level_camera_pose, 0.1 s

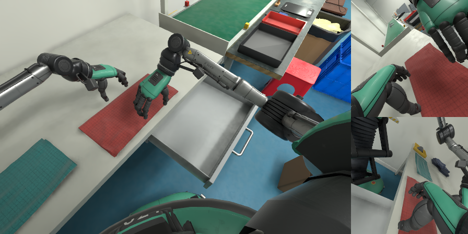R -57 456 330, -6 100 -7, -73 -9 -68, 78, tips 15 0 124, 21 93 126, 4 93 125, -12 93 121, -28 95 107. L -214 463 416, 3 100 5, -60 6 -79, 78, tips 15 0 124, 21 -93 126, 4 -93 125, -12 -94 122, -28 -95 107. Base. Head -20 52. Camera 1307, 3 84 54, 100 -3 0
R486614333494600493427491432078t500500500i500500500m500500500r500500500l500500500 L447616354503600505440506421078t500500500i500500500m500500500r500500500l500500500 B500500500 E500500

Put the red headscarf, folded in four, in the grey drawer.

R482616333495600494433492427078 L448618355503600505440506420078m500499500
